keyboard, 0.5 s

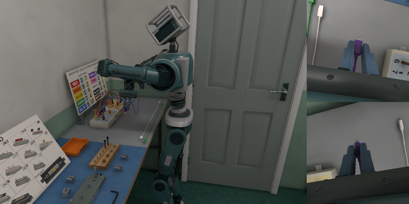R -97 554 1823, 10 87 48, 98 0 -20, 10. L -181 552 1343, -13 87 -47, -97 -2 23, 15. Base. Camera 711, 0 36 93, 100 0 0

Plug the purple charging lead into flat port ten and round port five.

R> a133 r45 s18 k31 j6 x10 L> a80 r46 w111 i30 l7 x15
